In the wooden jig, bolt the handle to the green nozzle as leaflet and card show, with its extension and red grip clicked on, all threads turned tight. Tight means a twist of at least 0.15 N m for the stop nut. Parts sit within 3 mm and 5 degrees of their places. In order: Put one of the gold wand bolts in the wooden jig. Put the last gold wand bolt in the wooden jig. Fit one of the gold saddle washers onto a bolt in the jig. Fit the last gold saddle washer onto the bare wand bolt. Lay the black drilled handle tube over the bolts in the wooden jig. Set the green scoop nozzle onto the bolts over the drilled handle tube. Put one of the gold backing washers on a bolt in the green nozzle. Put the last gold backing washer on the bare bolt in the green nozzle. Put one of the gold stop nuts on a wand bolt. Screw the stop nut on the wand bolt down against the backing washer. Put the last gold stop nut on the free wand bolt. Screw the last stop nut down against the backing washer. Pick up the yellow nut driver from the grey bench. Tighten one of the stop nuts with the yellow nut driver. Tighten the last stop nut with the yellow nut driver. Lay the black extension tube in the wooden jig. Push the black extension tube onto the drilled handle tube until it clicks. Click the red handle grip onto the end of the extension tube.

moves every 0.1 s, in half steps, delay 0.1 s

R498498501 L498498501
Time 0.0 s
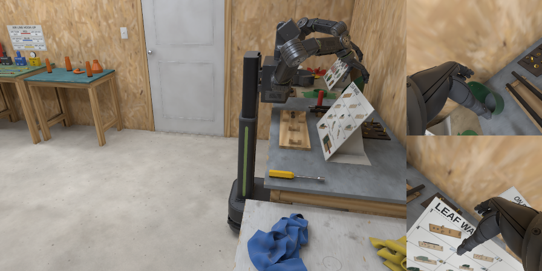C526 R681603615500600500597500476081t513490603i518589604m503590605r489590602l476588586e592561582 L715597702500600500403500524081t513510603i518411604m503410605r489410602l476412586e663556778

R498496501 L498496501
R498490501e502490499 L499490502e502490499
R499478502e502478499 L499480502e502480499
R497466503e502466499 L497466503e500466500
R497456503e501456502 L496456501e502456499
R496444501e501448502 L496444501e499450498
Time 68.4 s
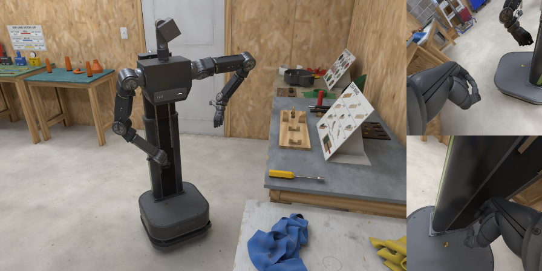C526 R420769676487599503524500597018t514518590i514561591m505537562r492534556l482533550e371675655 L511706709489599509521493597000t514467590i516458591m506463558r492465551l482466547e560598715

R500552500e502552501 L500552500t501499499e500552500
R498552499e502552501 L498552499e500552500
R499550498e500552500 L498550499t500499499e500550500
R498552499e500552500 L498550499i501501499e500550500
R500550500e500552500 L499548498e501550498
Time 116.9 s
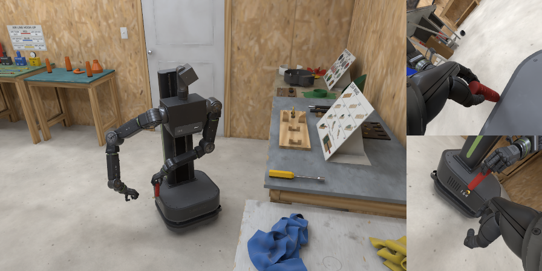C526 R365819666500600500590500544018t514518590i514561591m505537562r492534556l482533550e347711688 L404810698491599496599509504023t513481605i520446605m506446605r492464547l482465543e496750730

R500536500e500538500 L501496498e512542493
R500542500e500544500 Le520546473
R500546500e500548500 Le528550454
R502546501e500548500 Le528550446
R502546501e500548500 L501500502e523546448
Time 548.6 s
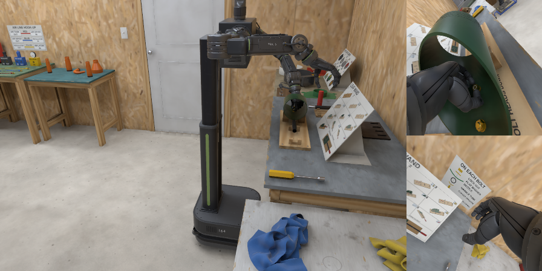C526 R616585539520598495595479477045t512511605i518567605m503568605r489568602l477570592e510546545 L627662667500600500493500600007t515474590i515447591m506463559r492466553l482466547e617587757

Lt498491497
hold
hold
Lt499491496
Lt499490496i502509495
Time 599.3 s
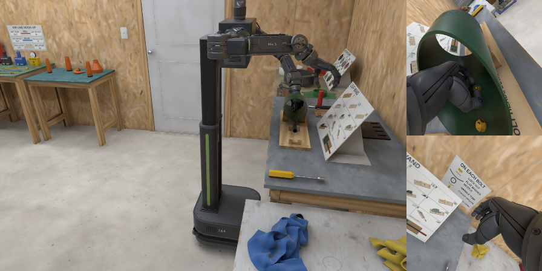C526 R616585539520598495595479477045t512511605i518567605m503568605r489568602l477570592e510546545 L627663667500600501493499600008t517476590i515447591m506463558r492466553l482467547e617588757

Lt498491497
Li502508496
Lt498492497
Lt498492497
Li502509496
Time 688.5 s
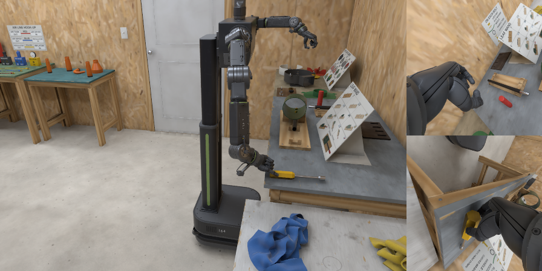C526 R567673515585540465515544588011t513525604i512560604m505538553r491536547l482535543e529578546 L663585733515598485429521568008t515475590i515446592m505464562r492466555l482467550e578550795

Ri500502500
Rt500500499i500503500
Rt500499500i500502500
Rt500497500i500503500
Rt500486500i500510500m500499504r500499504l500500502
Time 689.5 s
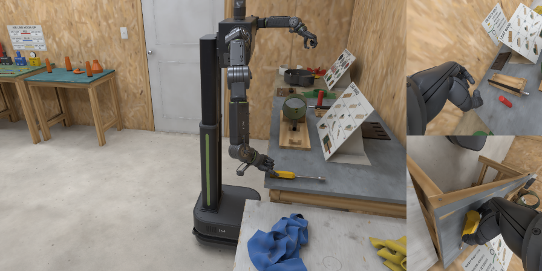C526 R567672515585540465515544588031t513510604i512569605m505536560r491535552l482533547e529578546 L663585733515598485429521568008t515475590i515446592m505464562r492466555l482467550e578550795

Rm500501503r500500502l501500501
Ri501504500m500501503l500500501
Rm500501503r500499501l500500501
Rl500500501
R498494502i500505500l500500501
R500470504m500500501
R502448516500498498500t500504500i500497500m500500499l501500501
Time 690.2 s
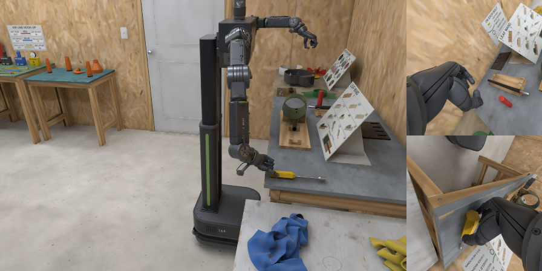C526 R567672515585540465515544588033t513510604i513572605m505537564r492534555l482533549e529577545 L663585733515598485429521568008t515475590i515446592m505464562r492466555l482467550e578550795

R507434548504498490500t500510500i500489500
R512438586509498480500t500512500i500489500
R519448616513498474500t500510500i500488500
R524460631513496472500t500504499i500493499m500500499
R526468639513496472500t500497500i500499500
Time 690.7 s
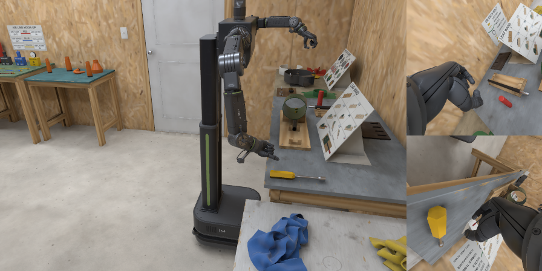C526 R570660530589533467519538590015t513521604i513560606m505537563r492534555l482533550e521564543 L663585733515598485429521568008t515475590i515446592m505464562r492466555l482467550e578550795

R526472641515498474500t500501500i500497500
R526472641517498476500t501513497i502485496m500500499r500500499l500500499
R526472641517498478500t500499501i500499500m500499500r500501500l500499500
R526472643515498480500t500499500i499500500m500500501r500500501l500500501
R524472643515500482500t501511497i501490497m500500499r500500499l500500499
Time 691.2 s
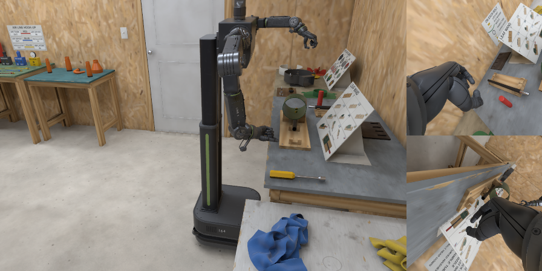C526 R576654560594520471524524594007t513525604i514552604m505537562r492534555l482533550e520564543 L663585733515598485429521568008t515475590i515446592m505464562r492466555l482467550e578550795

R524472641517498482500t500501500i499500500m500500501r500500501l500501500e526538503
R524472641518498484500t499498501i499504501e532546505
R526472639518496486500m500500501r500500501l500500501
R526472639516496488500
R524472639516494492500i500501500
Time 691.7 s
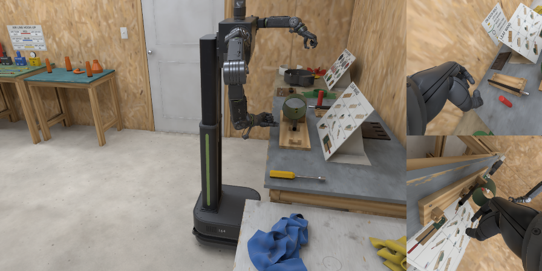C526 R582648590596512473526510596009t512524604i513555605m505537563r492534556l482533550e525572544 L663585733515598485429521568008t515475590i515446592m505464562r492466555l482467550e578550795

R524470639516492494500
R524470639518490494500e545566525
R524470639518488494500e549572533
R524470637516486496500e551572539
R524472637514484498500e549570543
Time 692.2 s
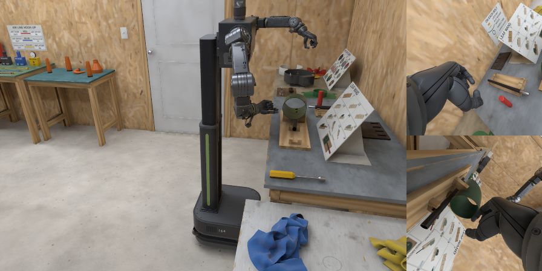C526 R588642620598509480520497598010t512523605i513555605m505537563r492534556l482533550e533586549 L663585733515598485429521568008t515475590i515446592m505464562r492466555l482467550e578550795

R524470635514482498500e551570549
R524470637514478498500e556568554
R524470635514476498500e558564560
R526470635512474498500e560558564
R526472635512472498500e564552570
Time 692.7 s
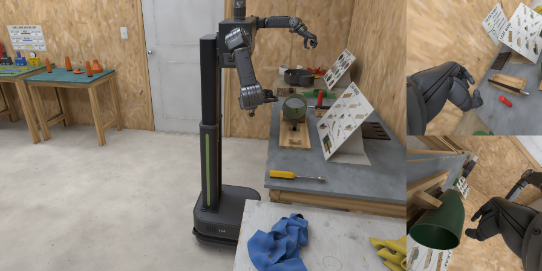C526 R594636650599509494507487599010t512523605i513555605m505537563r492534556l482533550e545602560 L664585733515598485429521568008t515475590i515446592m505464562r492466555l482467550e578550795

R526474633510470498500e568546572
R532478627510470498500e572536574
R541488611508472498500
R552508571506480500500
R553522531
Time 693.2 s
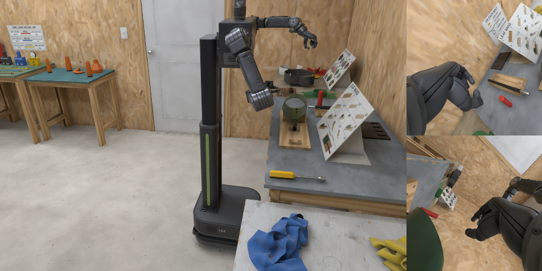C526 R602631678599506515487480597010t512523605i513555605m505537563r492534556l482533550e559611575 L664585734515598485429521568008t515475590i515446592m505464562r492466555l482467550e578550795

R536520505
hold
hold
hold
hold
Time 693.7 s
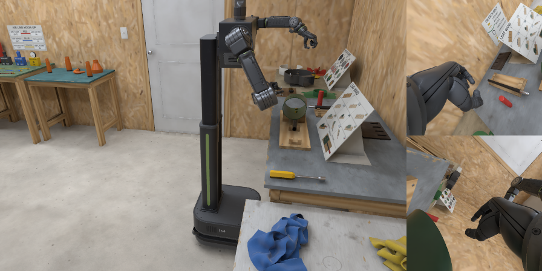C526 R608634680598507518484479596010t512523605i513555605m505537563r492534556l482533550e564611579 L663585733515598485429521568008t515475590i515446592m505464562r492466555l482467550e578550795

hold
hold
hold
Lt500504505i499495506m500499503r500501502
Lt500512512i498483513m499493523r499503514l501502507
Lt501526514i500473512m498472539r498486538l500496527
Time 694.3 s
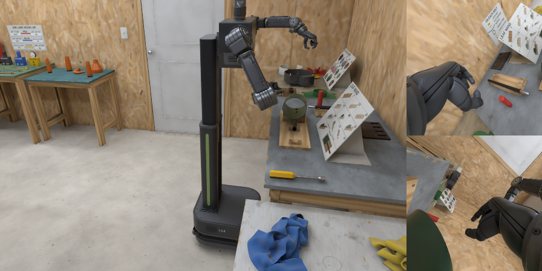C526 R608634680598507518484479596010t512523605i513555605m505537563r492534556l482533550e564611579 L664585734515598485429521568011t515477593i514442596m505464564r492467556l482468550e578550795

Lt500530508i503475506m498453537r497459545l496473540
Lt499523502m499458520r498446531l492448530
Lt498512499i504495500m501475505l492452511
Lt498505499i502497500m501488500l498472497
Li501497499m500493500r500491498l501489495
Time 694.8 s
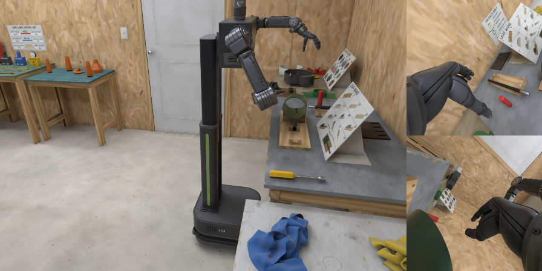C526 R608634680598507518484479596010t512523605i513555605m505537563r492534556l482533550e564611579 L664585734515598485429521568081t514509604i517414605m503416605r489417603l475420590e578550795

Lr500494499l502494497
L494502492498498504500t500497501i500503500m500505500r500502499l501502501
L485512478493490520500t500491501i500509500m500511500r500511500l501507503
L477526461485480536500t500489501i500510500m500511500r500512500l501508504
L469536447479472551500t500488500m500511500r500512500l500508503
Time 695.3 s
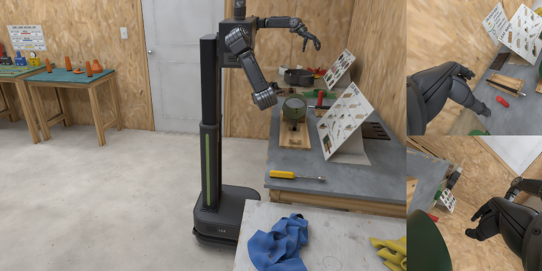C526 R608634680598507518484479596010t512523605i513555605m505537563r492534556l482533550e564611579 L662586732509598483426518565073t513505605i517421607m503419606r489419602l477419589e579550795

L464542439478468557500t500489500i500508499m500512500r500512500l500510502
L462544437476466561500t500488500i500510500m500511500r500510500
L462546437478466561500t500495500i500502500m500501500r500504500
L462546439478464561500t499500500i500501500m500501500
L462548439482462561500t500497500i500503500m500502500r500501500l500502500
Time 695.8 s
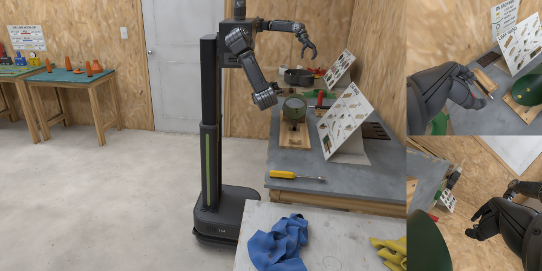C526 R608634680598507518484479596010t512523605i513555605m505537563r492534556l482533550e564611579 L654596718474590465410492544047t513490605i517430606m503431606r489432602l477430592e586552793

L464548439482462561500i500503500m500503500
L466548437484462562500t500499500i500501500m500501500r500501500l500501500
L468548437484462562500t500499500i500501500m500501500r500501500l500501500
L472548437486460562500t500495499i500504499m500502499
L476546437488460562500t500499500i501500500m500501500
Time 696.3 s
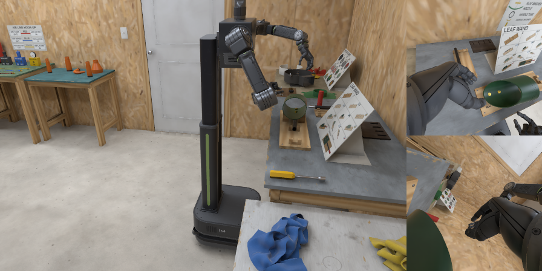C526 R608634680598507518484479596010t512523605i513555605m505537563r492534556l482533550e564611579 L646606705451566444414454521043t513489605i517433605m503433606r489433602l477432592e594557789

L478548435488462562500t500499500i501500500
L480548435490462562500i500499500
L480552437492462562500e545530465
L480554439492464564500e541532465
L476556441494464564500e537534465
